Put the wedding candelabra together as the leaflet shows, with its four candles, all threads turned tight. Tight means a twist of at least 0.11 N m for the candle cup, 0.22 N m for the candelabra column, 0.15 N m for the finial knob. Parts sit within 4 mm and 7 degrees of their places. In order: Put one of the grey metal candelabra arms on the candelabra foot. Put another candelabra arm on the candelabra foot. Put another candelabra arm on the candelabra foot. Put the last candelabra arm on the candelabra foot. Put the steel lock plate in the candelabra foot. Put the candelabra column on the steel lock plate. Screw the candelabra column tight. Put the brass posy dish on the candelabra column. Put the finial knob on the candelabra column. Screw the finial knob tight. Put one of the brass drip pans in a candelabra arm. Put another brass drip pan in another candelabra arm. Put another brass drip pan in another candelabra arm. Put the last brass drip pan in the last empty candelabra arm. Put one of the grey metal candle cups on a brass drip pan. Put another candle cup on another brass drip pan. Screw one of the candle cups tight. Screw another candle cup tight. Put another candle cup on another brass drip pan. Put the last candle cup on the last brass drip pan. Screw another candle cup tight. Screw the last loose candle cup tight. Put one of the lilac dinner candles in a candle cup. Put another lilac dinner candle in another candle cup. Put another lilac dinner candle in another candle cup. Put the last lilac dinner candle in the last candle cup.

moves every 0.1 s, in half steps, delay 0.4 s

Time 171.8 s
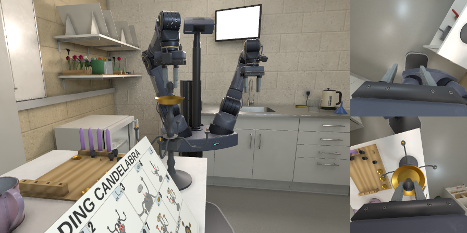C511 R496510445500600500596500472027e473477515 L601522517502599489402500479060e619473599

hold
hold
hold
hold
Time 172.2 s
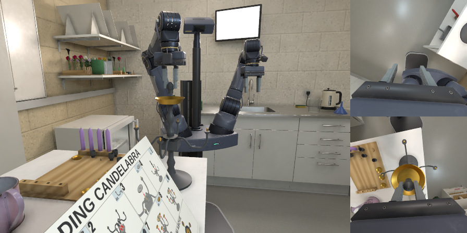C511 R496511444500600500597500474027e473477515 L601522517502599489402500479060e619473599

hold
R499496504
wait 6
R499500502
R500502500
R498502499
R497504498
R495504497
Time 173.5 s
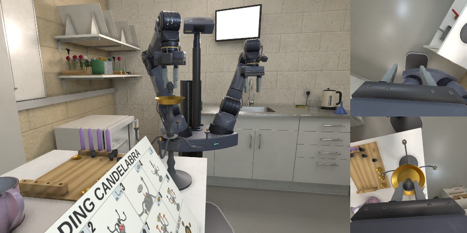C511 R496510445500600500596500474027e473477515 L601522517502599489402500479060e619473599

R498506496
R498506496
R498508499
R497508500
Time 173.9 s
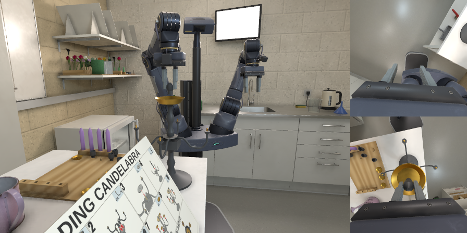C511 R495511444500600500596500474027e473477515 L601522517502599489402500479060e619473599

R499508502
R499508502
R500508503
R500508503
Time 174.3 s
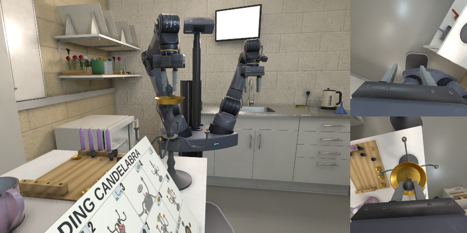C511 R495513443500600500597500474027e473478514 L601522517502599489402500479060e619473599

R500508503
R499508502
R499508502
R500508503
